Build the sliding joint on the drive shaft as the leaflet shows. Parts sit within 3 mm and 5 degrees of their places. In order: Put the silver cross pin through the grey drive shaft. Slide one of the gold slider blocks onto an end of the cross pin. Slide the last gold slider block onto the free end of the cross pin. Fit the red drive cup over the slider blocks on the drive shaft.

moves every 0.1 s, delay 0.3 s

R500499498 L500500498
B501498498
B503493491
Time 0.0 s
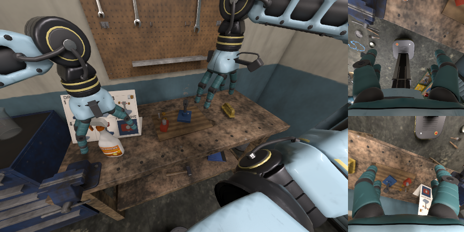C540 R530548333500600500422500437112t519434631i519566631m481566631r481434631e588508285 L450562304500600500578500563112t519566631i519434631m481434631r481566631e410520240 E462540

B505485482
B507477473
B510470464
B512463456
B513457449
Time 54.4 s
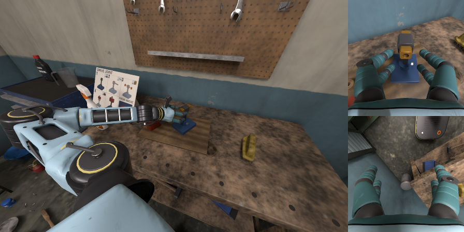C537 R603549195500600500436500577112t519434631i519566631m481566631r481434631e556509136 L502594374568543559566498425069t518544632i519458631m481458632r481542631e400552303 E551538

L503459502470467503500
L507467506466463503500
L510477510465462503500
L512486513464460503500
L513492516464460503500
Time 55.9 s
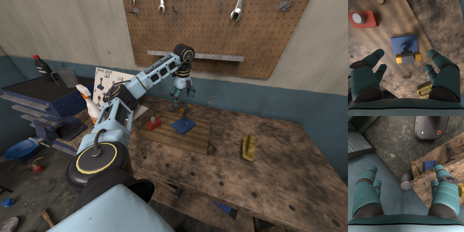C537 R603549195500600500436500577112t519434631i519566631m481566631r481434631e556509136 L507578385501600505578496562088t518552631i519448631m481448631r481552631e450554343 E551538

hold
hold
hold
hold
L499499499
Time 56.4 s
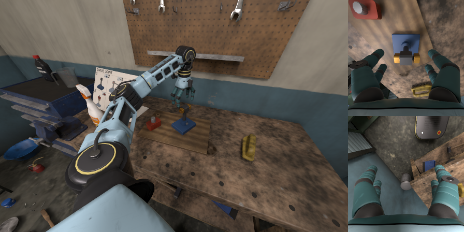C537 R603549195500600500436500577112t519434631i519566631m481566631r481434631e556509136 L508579386500600500574500567088t518552631i519448631m481448631r481552631e451554343 E551538

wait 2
L499501499
L499504499
L499510499
L499515499
L499519499
L499519499t500495500i500507500m500505500r500494500
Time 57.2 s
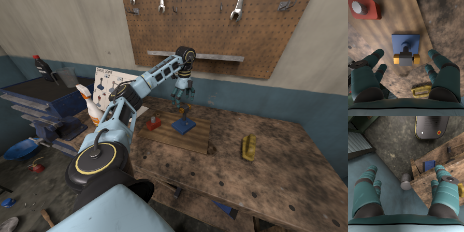C537 R603549195500600500436500577112t519434631i519566631m481566631r481434631e556509136 L508581386500600500574500567088t518552631i519448631m481448631r481552631e451554343 E551538

L499516499t500489500i500513500m500511500r500487500
L499511499t500489500m500511500
L499506499t500489500i500505500m500511500r500489500
Lt500495500i500505500m500504500r500500501
Lt500496500m500505500r500501500
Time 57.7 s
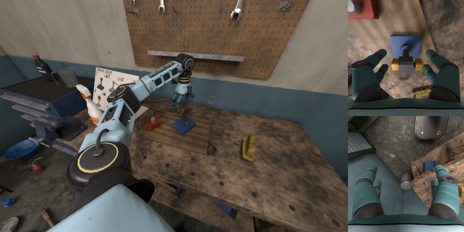C537 R603549195500600500436500577112t519434631i519566631m481566631r481434631e556509136 L508588386500600500574500567069t518543631i519458631m481456631r481543631e449556343 E551538

Lt500499500i500504500m500503500r500496500
Lt500495499i500509499m500509499r500489499
Lt500492498i500514498m500515498r500482498
Lt500491499i500515498m500516498r500482498
Lt500508501i500490501m500496500r500503500
Lt500517501i500479501m500489500r500511500
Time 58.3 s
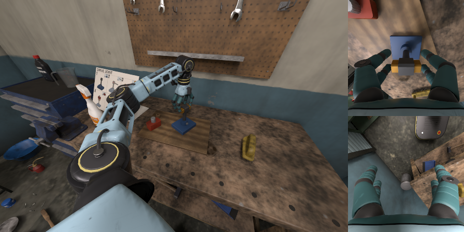C537 R603549195500600500436500577112t519434631i519566631m481566631r481434631e556509136 L508589386500600500574500567054t518536631i519466631m481461631r481540631e449557343 E551538

Lm500487500r500512500
Lm500491500
Li500495500m500497500r500503500
Lm500501500r500499500
hold
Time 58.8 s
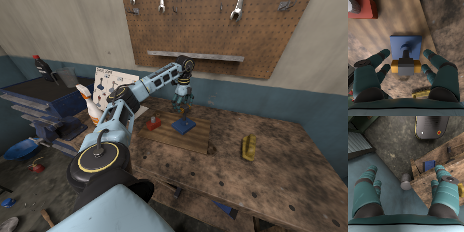C537 R603549195500600500436500577112t519434631i519566631m481566631r481434631e556509136 L508588386500600500574500567075t518546631i519455631m481452631r481548631e448557343 E551538

hold
L500494499
L499487499t500494500i500505500m500505500r500495500
L495480499500503500500
L489477498500507500500i500505500r500495500
L478482497500516500500t500495500i500505500m500505500r500495500
L465489496500526500500t500497500i500505500m500505500r500495500
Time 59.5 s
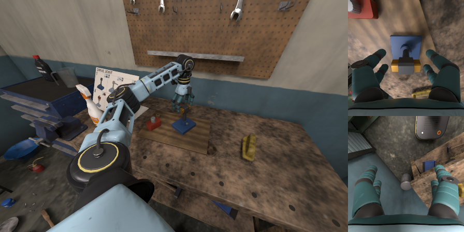C537 R603549195500600500436500577112t519434631i519566631m481566631r481434631e556509136 L508586386500600500574500567075t518545631i519454631m481453631r481547631e449556343 E551538

L451495495500536500500
L439498495500544501500t500496500i500505500m500505500r500495500
L431499494500548501500t500499500i500501500m500501500r500499500
L429499494499550501500m500501500r500499500
L434504493499551501500
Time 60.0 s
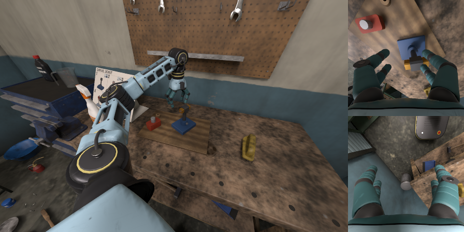C537 R603549195500600500436500577112t519434631i519566631m481566631r481434631e556509136 L496581385501600501591499542063t518539631i519460631m481459631r481540631e438554339 E551538

L443511494499551500500t500501500
L457524495499551500500
L470536497500549500500
L483542498500544500500
L492543498500536500500
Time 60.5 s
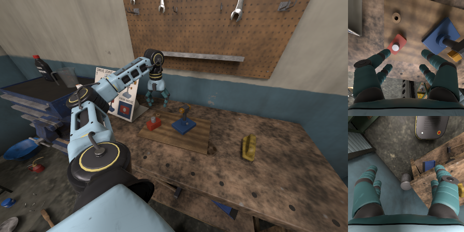C537 R603549195500600500436500577112t519434631i519566631m481566631r481434631e557509137 L470583383500600500597500474061t518539631i519461631m481461631r481539631e420552329 E551538

L497536498500525500500
L499529498500516500500
L499519499
L499511499
L499505499
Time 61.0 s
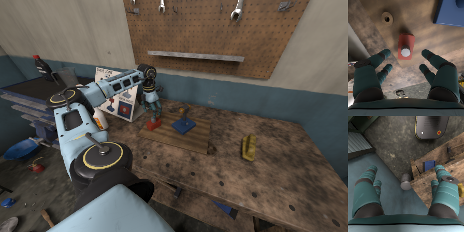C537 R603549195500600500436500577112t519434631i519566631m481566631r481434631e557509136 L465599382500600500570500429061t518539631i519461631m481461631r481539631e415550324 E551538

hold
hold
hold
L500499499
hold
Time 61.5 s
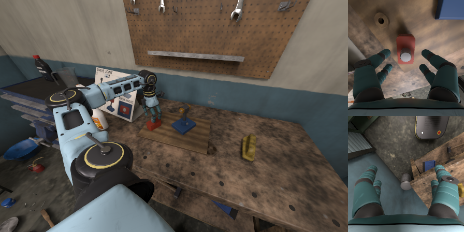C537 R603549195500600500436500577112t519434631i519566631m481566631r481434631e556509136 L465603382500600500567500426061t518539631i519461631m481461631r481539631e415550324 E551538

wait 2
L500503499
L500507499
L500515499e500504501
L500522500
L500527500
L500528499t500494500i500506500m500506500r500494500
L499523499t500488500i500512500m500512500r500488500
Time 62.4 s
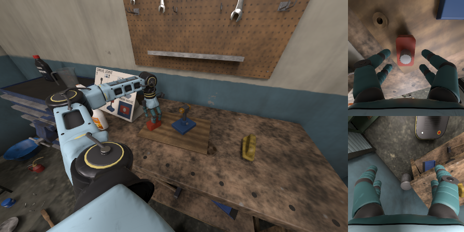C537 R603549195500600500436500577112t519434631i519566631m481566631r481434631e556509136 L465607382500600500567500426061t518539631i519461631m481461631r481539631e415551324 E551538

L499517498t500488500i500512500m500512500r500488500
L499509499t500498500i500503500m500503500r500497500
Lt500492498i500513497m500513497r500487497
Lt500484495i500526492m500525492r500475492
Lt500478493i500533488m500533488r500468488
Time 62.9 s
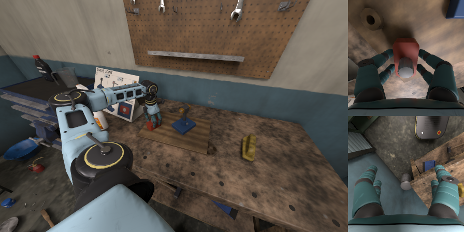C537 R603549195500600500436500577112t519434631i519566631m481566631r481434631e556509137 L465616383500600500567500426044t518530631i519469631m481469631r481530631e415552325 E551538

L500500499m500531488
Lt500480494
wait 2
L500494499
L500487499
L500476499
L500465498
L500456498
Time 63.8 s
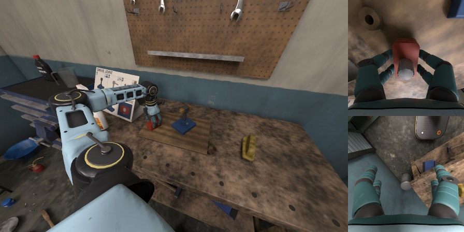C537 R603549195500600500436500577112t519434631i519566631m481566631r481434631e557509136 L465616382500600500567500426041t518528630i519471631m481471631r481528631e415552325 E551538

L500450498
L501445498
L504441499
L513439498
L523440498
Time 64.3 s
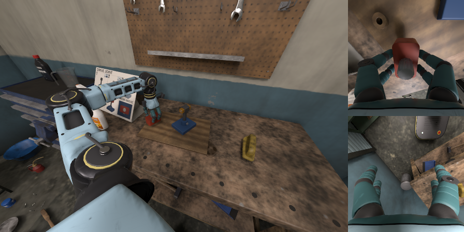C537 R603549195500600500436500577112t519434631i519566631m481566631r481434631e557509136 L465602382500600500567500426041t518528630i519471631m481471631r481528631e415551324 E551538

L537448497
L550458497
Re500500500 L562471497e548502529
L569482497e551499526
L571490497e552495522
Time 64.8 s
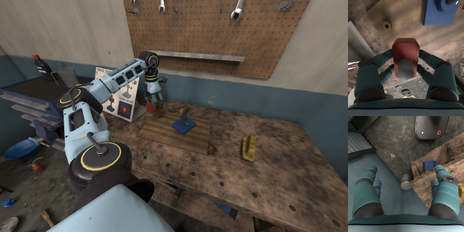C537 R603548195500600500436500577112t519434631i519566631m481566631r481434631e557509136 L473580382500600500567500426041t518528630i519471631m481471631r481528631e425552332 E551538

L569494496e552495518
L561497496501499500500
L550499497
L535501497
L521503498
